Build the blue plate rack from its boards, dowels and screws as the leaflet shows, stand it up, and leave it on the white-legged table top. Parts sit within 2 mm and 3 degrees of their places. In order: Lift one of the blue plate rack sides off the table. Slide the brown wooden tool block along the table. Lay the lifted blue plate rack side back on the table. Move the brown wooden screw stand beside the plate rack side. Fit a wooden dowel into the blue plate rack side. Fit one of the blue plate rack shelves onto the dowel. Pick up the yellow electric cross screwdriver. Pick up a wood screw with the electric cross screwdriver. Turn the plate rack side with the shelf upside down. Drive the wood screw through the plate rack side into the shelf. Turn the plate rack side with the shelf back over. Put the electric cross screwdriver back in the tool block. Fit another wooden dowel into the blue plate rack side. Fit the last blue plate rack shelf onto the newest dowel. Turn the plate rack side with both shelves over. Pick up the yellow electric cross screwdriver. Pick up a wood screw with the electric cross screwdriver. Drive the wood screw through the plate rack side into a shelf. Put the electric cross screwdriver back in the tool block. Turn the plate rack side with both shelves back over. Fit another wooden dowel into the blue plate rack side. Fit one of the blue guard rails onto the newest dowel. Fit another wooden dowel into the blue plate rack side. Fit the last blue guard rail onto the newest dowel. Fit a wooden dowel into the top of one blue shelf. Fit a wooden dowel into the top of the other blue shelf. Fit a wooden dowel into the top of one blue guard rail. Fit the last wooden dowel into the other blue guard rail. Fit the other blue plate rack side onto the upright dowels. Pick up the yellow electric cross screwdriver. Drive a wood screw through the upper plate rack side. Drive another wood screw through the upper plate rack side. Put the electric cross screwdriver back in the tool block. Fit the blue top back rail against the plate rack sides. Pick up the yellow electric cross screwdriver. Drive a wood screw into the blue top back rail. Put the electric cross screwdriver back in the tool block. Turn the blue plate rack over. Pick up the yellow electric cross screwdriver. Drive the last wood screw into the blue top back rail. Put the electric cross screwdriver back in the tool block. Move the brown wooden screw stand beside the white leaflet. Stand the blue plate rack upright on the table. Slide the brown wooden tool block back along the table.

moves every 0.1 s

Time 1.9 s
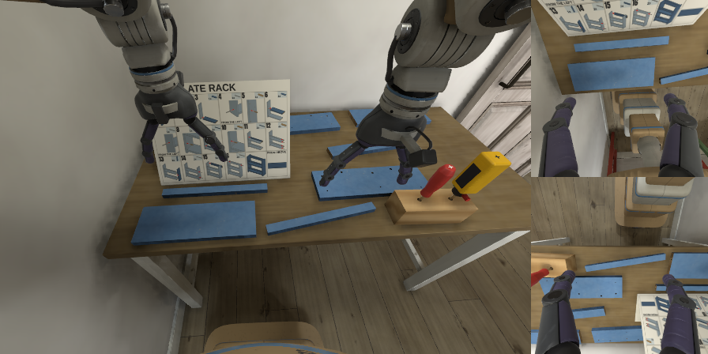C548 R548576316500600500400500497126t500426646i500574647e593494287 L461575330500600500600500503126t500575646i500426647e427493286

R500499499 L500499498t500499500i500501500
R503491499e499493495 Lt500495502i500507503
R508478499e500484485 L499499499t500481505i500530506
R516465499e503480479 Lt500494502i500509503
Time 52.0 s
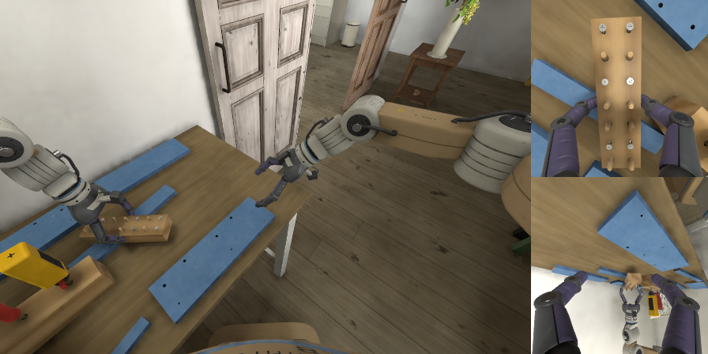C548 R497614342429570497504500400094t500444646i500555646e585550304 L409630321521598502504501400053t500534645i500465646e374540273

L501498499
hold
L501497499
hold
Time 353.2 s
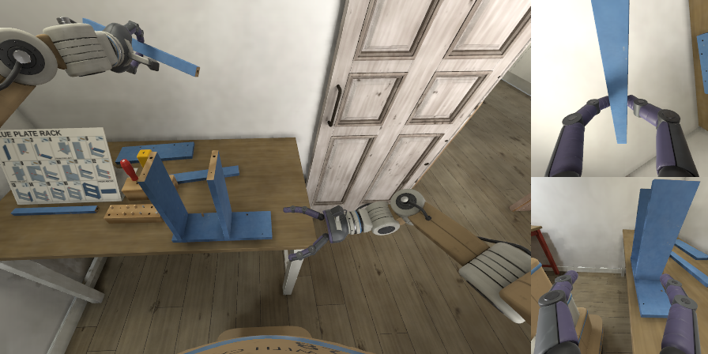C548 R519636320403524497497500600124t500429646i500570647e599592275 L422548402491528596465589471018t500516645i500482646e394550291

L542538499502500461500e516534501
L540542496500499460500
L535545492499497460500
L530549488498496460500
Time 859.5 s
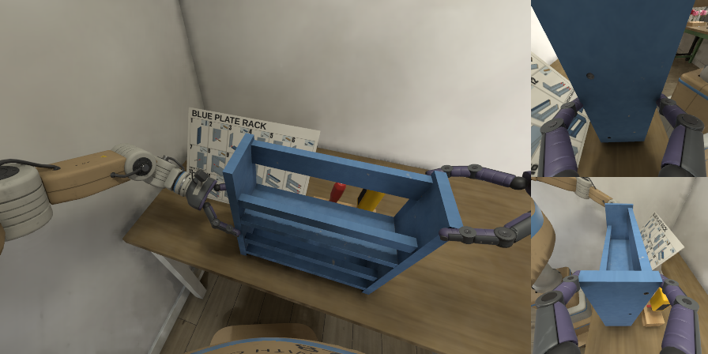C548 R571570299415544528532501595103t500440647i500560647e641557226 L488619325590533472470502405103t500560646i500441647e407563293

R499500498 L498502498
R500499498 L498501499
R500499498 L498500499
L498499498
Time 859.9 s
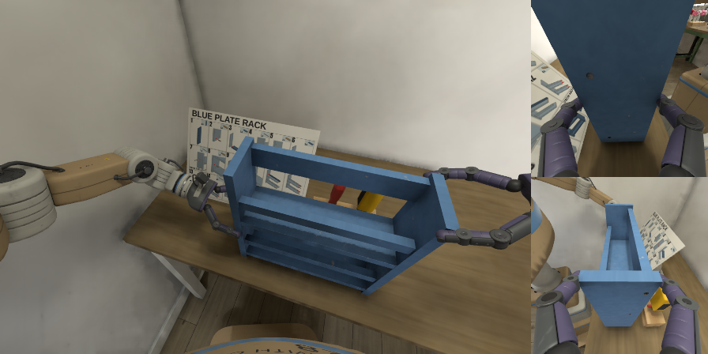C548 R571571299415544528532501595103t500440647i500560647e641557226 L488620326590533472470502405103t500560646i500441647e408564294

L498499498
hold
Rt500544495i500432483
R499500497t500534499i500446493 L499501498t500466499i500553493
Rt500512501i500481501 Lt500488501i500519501
Rt500499500i500501500 L498501498t500501500i500499500
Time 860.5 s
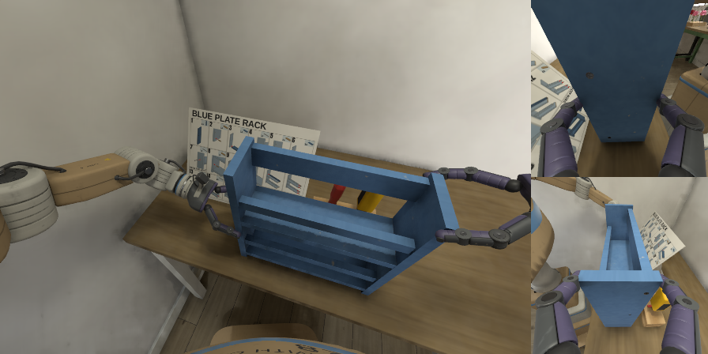C548 R571571299415544528532501595104t500440647i500561647e641558226 L488620326590533472470502405104t500561646i500441647e408564294

R499500498t500496500i500502500 Lt500503500i500497500
Rt500494500i500503501 Lt500505500i500496501
Rt500487499i500511500 Lt500513500i500487500
Ri500512500 Lt500511500
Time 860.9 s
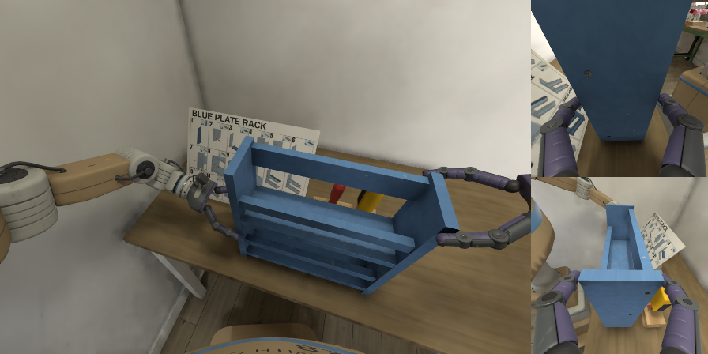C548 R571571299415544528532501595119t500432646i500568647e641558226 L487621326590533472470501405120t500569647i500432647e408564294

Ri500507500 Li500493499
Rt500498500i500501500 Li500499500
Ri500498500 Li500501500
hold
hold
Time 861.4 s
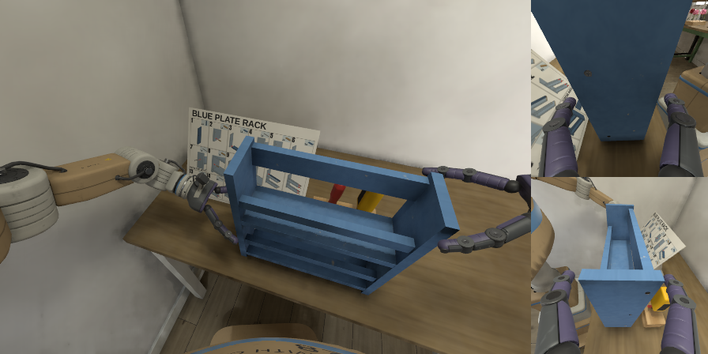C548 R571572299415544528532501595126t500425646i500574646e641558226 L487621326590534472470501405126t500575646i500426646e409564294

Lt500499500
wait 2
R509490495 L489491502
R518482492 L479484505
R522479491 L475481506
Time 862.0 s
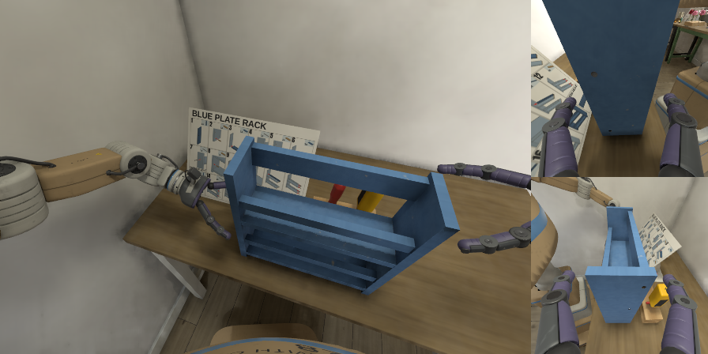C548 R576567297415544529532501595126t500425646i500574646e641558225 L482617328590534472470501405126t500574646i500426646e406562294

R522478491 L475482506
R521478491e503486498 L475482506
R520480492e503484498 L477483506
R512487494e502490501 L486489502
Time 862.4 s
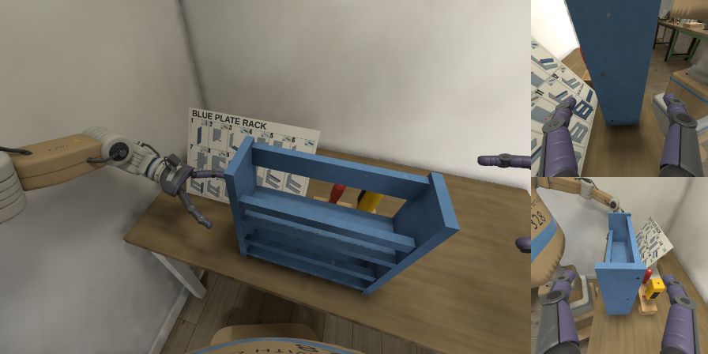C548 R585559294415543529532501595126t500425646i500574646e642554224 L472610331590534472470501405126t500574646i500426646e402556294

Re501495502 L495495499
hold
hold
Rt500506500i500493500 L499484501
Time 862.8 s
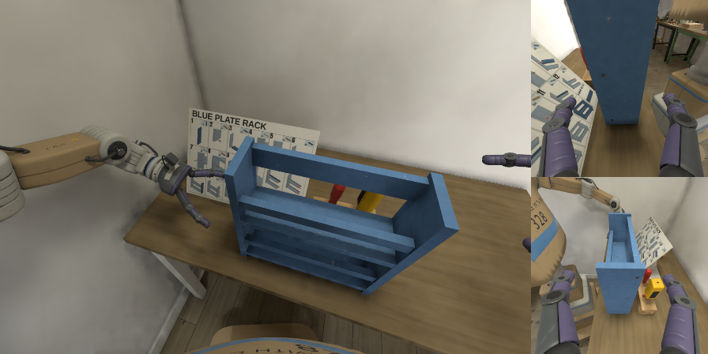C548 R586559294415544528532501595126t500425646i500573646e642553224 L472610331590534472470501405126t500574646i500426646e402556294

Rt500513500i500487500 L499468503
Rt500512500i500488500 L499456508
Rt500509500i500489500 L499449513
Rt500506500i500495500 L499446516
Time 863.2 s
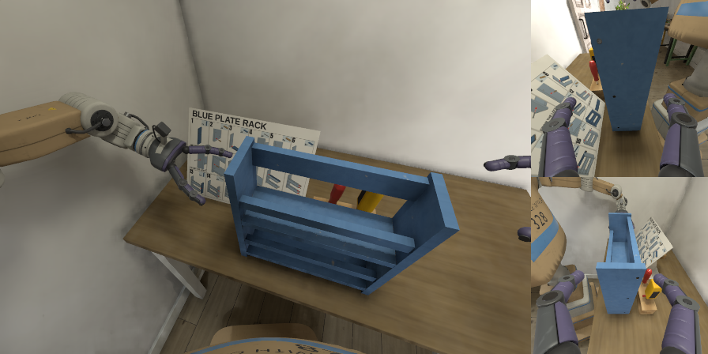C548 R586559294415544528532501595101t500440646i500558647e642553224 L472590336590534472470501405126t500574646i500426646e400546295

Rt500505500i500496500 L499446517
Rt500504502i500485501 L499447516
Rt500499500i500498500 L499446515
Rt500500499i500497500 L499445510e513472502
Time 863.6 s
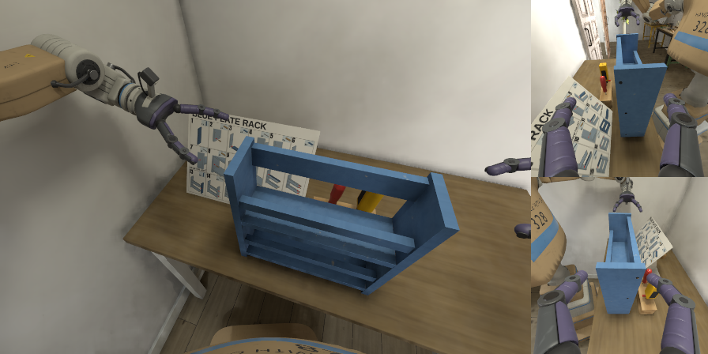C548 R586559294415544528532501595090t500443647i500551647e642553224 L472567343590534472470501405126t500574646i500426646e407533298

Rt500501499i500506499 L500444503
L500448489
L500452476
L499465469
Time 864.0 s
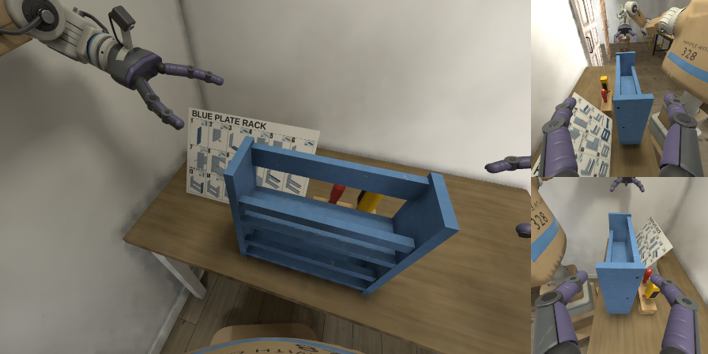C548 R586559294415544528532501595093t500445646i500555646e642553224 L472546338590534473470501405126t500574646i500426646e403521295

L499477469
L499490480
L500497491
hold
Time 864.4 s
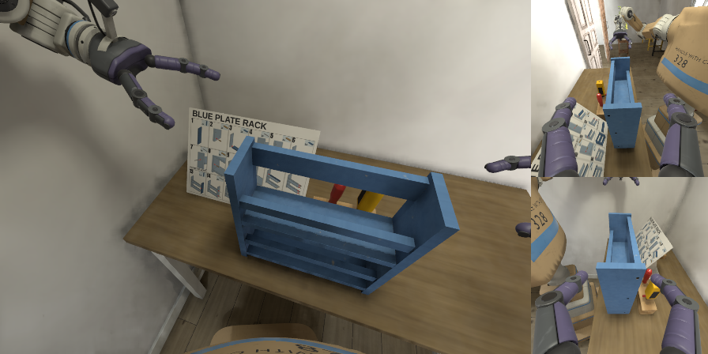C548 R586559294415544528532501595094t500445646i500555646e642553224 L472542332590534473470501405126t500574646i500426646e395522291

hold
hold
hold
L498500498
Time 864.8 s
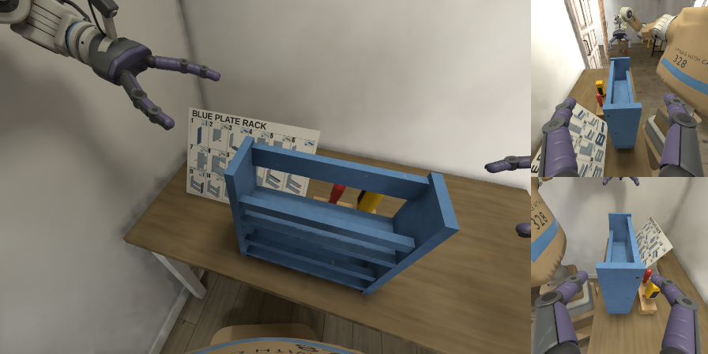C548 R586559294415544528532501595094t500445646i500555646e642553224 L472543331590534472470501405126t500574646i500426646e395522291

L498500498
hold
hold
B500499500
B497493500
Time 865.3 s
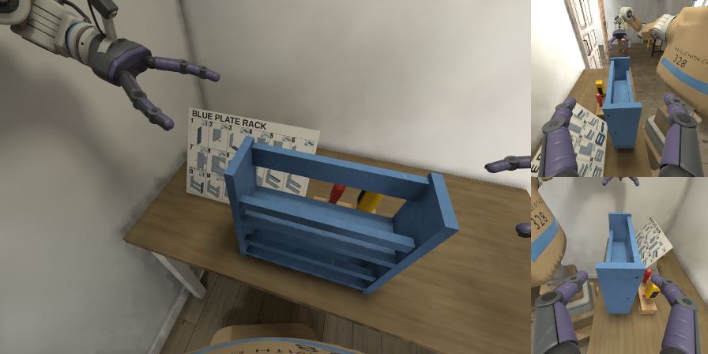C548 R586559294415544528532501595094t500445646i500555646e642553224 L472543331590534472470501405126t500574646i500426646e395522291

B494484500
B491476500
B489468500
B486461500
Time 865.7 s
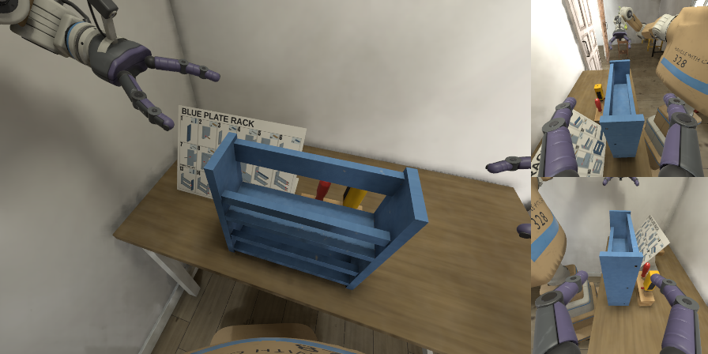C548 R586559294415544528532501595094t500445646i500555646e643553224 L472543331590534472470501405126t500574646i500426646e396522291

B484456501
B483453501
L499499498 B481448500
B480447500
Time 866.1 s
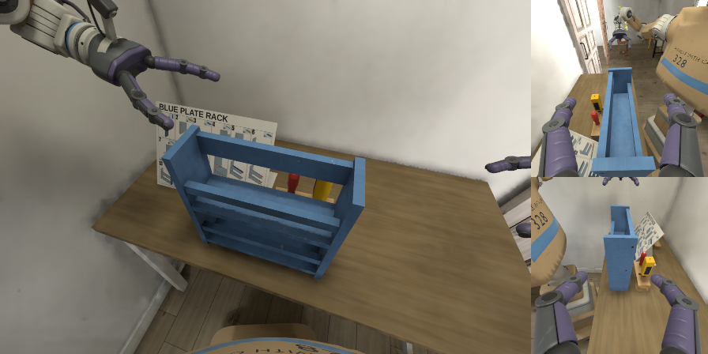C548 R586559294415544528532501595094t500445646i500555646e639553225 L472543331590534472470501405126t500574646i500426646e392522292

B480446500
B481449500
B483452500
B484456500
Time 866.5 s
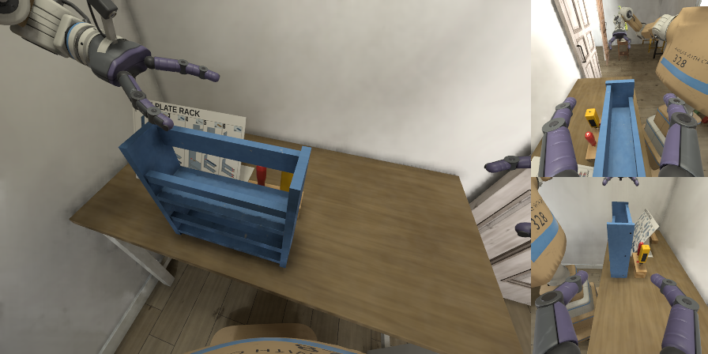C548 R585559294415544528532501595094t500445646i500555646e639553225 L472543331590534472470501405126t500574646i500426646e392522292

B486462500
B488468500
B491475500
B494483500
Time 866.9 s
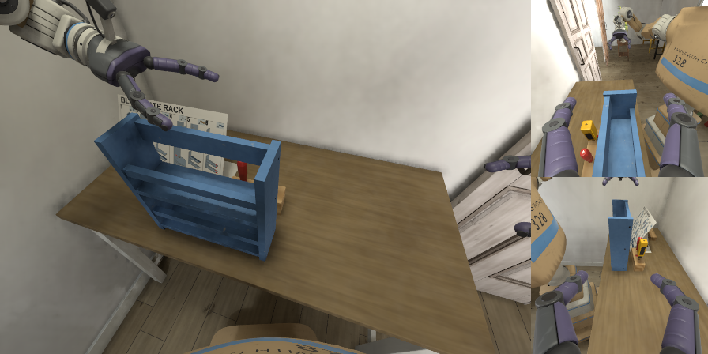C548 R585559294415544528532501595094t500445646i500555646e640553225 L471543331590534472470501405126t500574646i500426646e393522292

B497491500
hold
R497498499
hold
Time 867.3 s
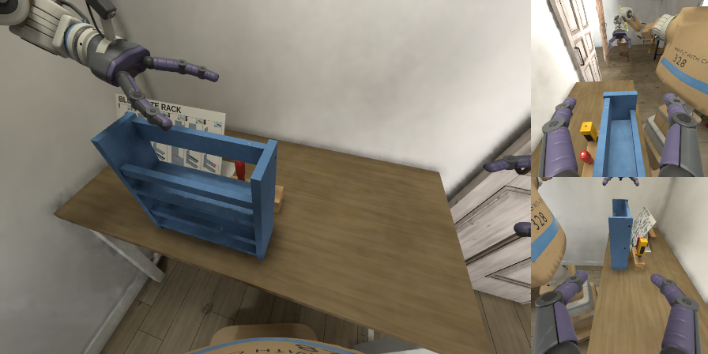C548 R585559294415544528532501595094t500445646i500555646e642553224 L472543331590534472470501405126t500574646i500426646e395522291

hold
R504513507508499502500
R505528517517497503500
R501540525525496502500
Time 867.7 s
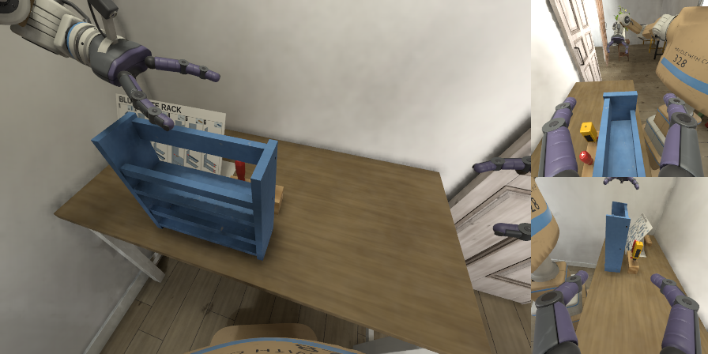C548 R587567300412536532529486595094t500445646i500555646e641555223 L472543331590534472470501405126t500574646i500426646e395522291

R494547530530495501500 L498499499
R486548530531495498500
R479546529531495496500
R477536524527495495500e504493524
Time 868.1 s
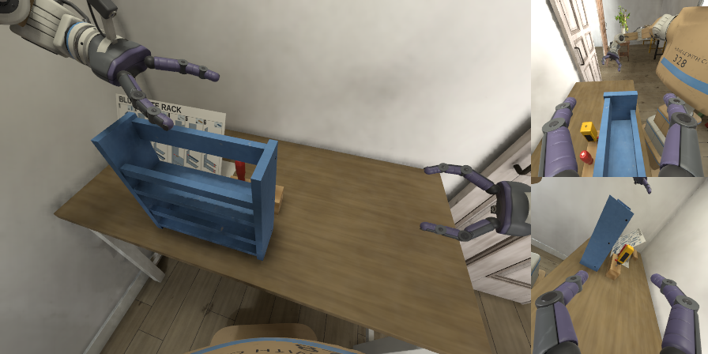C548 R580587313410523536519446582094t500445646i500555646e641558227 L472543331590534472470501405126t500574646i500426646e395522291

R478526518522496495500e504489526
R478522515520497494500e501498526
R478520516519497494500e496514525
R475520517520495493500e490529523
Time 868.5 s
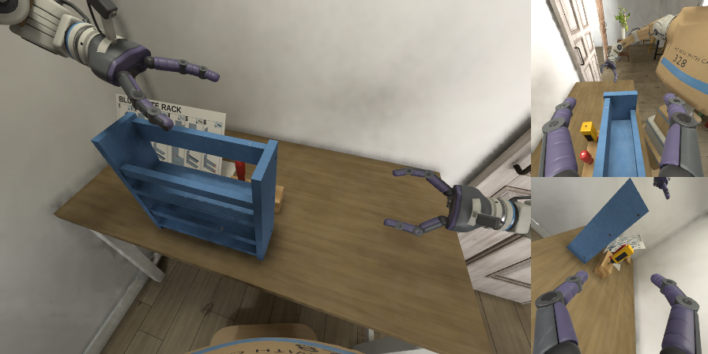C548 R571597320409519536509423563094t500445646i500555646e641558238 L472543331590534472470501405126t500574646i500426646e395522291

R472519517520494492500e486534524
R466520518523492490500
R458523520528490487500
R452524522532488484500
